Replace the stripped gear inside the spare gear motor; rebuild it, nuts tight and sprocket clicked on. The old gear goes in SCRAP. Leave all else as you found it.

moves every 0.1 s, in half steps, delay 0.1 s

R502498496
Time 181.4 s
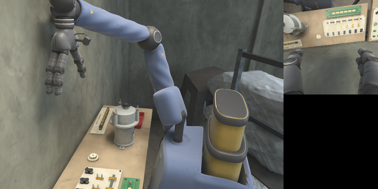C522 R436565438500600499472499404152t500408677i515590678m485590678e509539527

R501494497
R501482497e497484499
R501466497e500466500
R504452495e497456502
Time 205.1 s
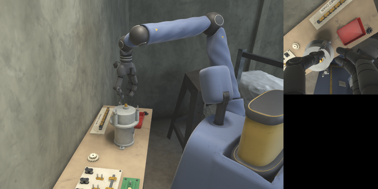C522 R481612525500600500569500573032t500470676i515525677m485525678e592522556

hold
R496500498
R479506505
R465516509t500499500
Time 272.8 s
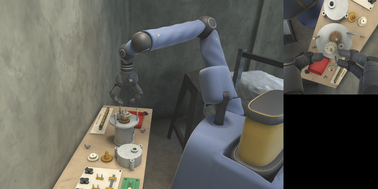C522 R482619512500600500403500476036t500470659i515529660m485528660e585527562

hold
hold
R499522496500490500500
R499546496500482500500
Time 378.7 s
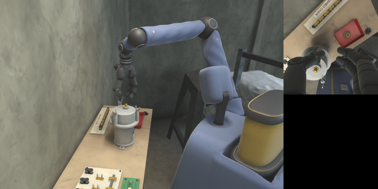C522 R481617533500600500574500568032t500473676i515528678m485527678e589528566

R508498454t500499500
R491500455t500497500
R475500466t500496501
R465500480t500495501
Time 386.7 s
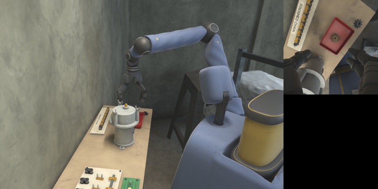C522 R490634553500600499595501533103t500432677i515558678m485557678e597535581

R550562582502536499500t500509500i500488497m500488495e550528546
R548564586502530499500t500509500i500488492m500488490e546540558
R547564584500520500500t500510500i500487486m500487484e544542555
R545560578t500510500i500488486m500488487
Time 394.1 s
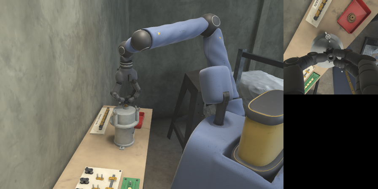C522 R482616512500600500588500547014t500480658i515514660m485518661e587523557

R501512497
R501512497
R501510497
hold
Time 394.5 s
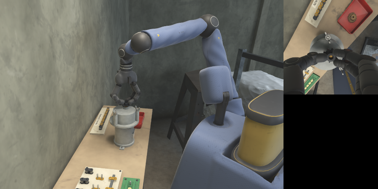C522 R482619512500600500589500547014t500480658i515514660m485518661e586524558

hold
Rt500508497m500490494
hold
R499500498t500510496i500489494m500489493
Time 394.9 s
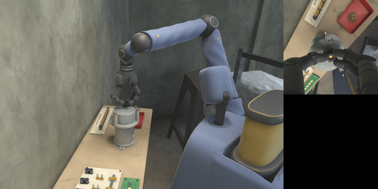C522 R482620512500600500588500547014t500480658i515514660m485518661e586525559

R499506498t500518491i500484490m500483490
R501514497t500522487i500480487m500479487
R501518497t500523486
R501526497i500480487m500478487
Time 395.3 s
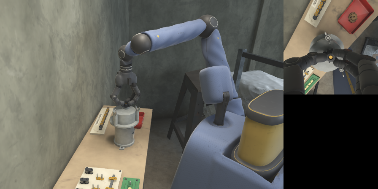C522 R482621512500600500588500547014t500479658i515514660m485518660e586525559

R501532497t500524485i500480489m500479489
R501536497
R501536497
R501532497
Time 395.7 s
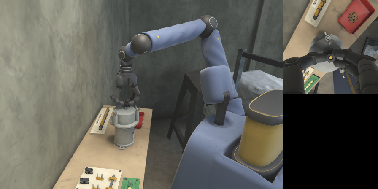C522 R482622512499600500589501546014t500479657i515513659m485518658e585526560

R501522497
R501510497
R501502497
R501494497
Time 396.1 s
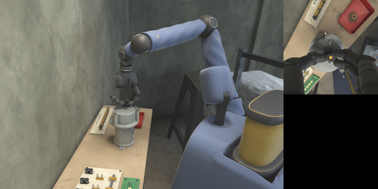C522 R482621512500600500589500547014t500480658i515513659m485518659e585526560

R501492497
R502490496
Ri500479486m500478487
hold
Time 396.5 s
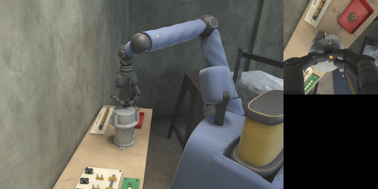C522 R482621513500600500588500547013t500480659i515513661m485518661e585525559

hold
R499496496t500513493i500489494m500488494e503498501
R499500496t500501500i500499500m500499500e501500502
Rt500498500i500501500m500501500e501502504
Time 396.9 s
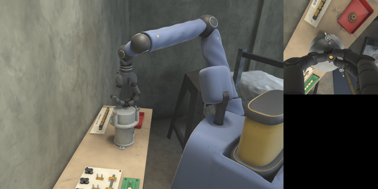C522 R482621512500600500588500547013t500480659i515513661m485519661e586525559

Rt500497500i500503500m500503500
Rt500496500i500504500m500505500
R501498497t500500499i500501500m500501500
R501478497t500493499i500511499m500507499
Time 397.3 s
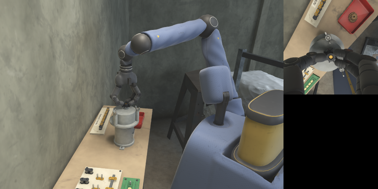C522 R482621512500600500588500547020t500477659i515516661m485522662e586525559

R501456497t500486500i500518499m500514501
R501434497t500484507i500525511m500522513
R501422497t500483516i500516513m500515514
R499420496
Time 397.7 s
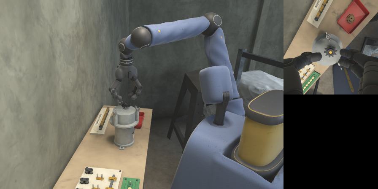C522 R482610513500600500588500547053t500462663i515537668m485539669e589522555

R499426496i500506506m500504504
R499442496i500504504e516478448
R499458496e514484459
R499476498t500499500
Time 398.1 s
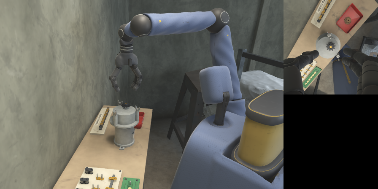C522 R482596512500600500588500547069t500454675i515545676m485545676e593517543

R499490498500500500500
hold
hold
hold
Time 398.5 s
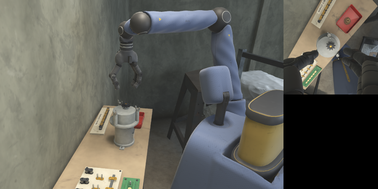C522 R482594513500600500588500547070t500453675i515545677m485546676e594515540

hold
R499500496
hold
R499500496
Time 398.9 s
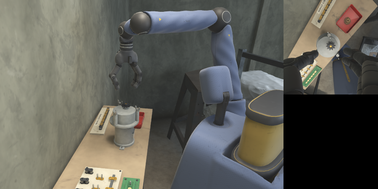C522 R482595512500600500588500547070t500453675i515545677m485546676e594515540

hold
hold
hold
hold
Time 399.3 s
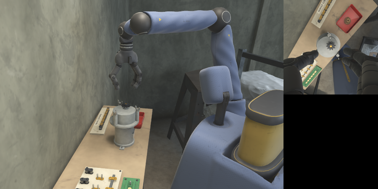C522 R482595512500600500588500547070t500453675i515545677m485546676e594515541

hold
hold
hold
hold
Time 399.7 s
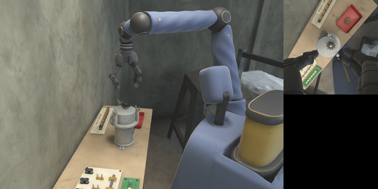C522 R482595512500600500588500547070t500453675i515545677m485546676e594515541

done
